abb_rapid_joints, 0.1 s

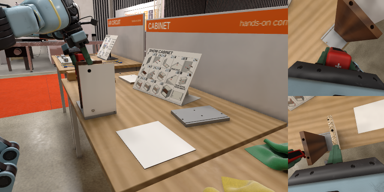R joints 105 63 -69 118 75 -91 52, 502 -315 1017, 35 -1 -94, -1 -100 1, 0. L joints 109 4 -84 85 76 -76 22, 503 -116 962, 18 -30 -94, -87 -50 0, 42. Torso joints 426. Base. Camera 329 -1101 1139, 46 83 -33, 88 -48 1
T_ROB_R: MoveAbsJ [104.5,63.5,-68.7,117.9,75.2,-91.0,52.3], vmax, fine, tool0;
T_ROB_R: g_MoveTo 0.0;
T_ROB_L: MoveAbsJ [108.9,3.7,-83.8,85.2,76.4,-76.2,21.6], vmax, fine, tool0;
T_ROB_L: g_MoveTo 41.8;
Set_torso [426.3];
Set_base [0.0,0.0,0.0];

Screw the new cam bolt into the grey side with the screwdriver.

T_ROB_R: MoveAbsJ [104.3,63.4,-68.9,117.4,75.4,-90.9,51.9], vmax, fine, tool0;
T_ROB_L: MoveAbsJ [107.7,3.5,-84.8,84.5,75.6,-75.1,20.8], vmax, fine, tool0;
T_ROB_L: g_MoveTo 31.6;
Set_torso [425.0];
Set_base [0.0,0.1,0.0];
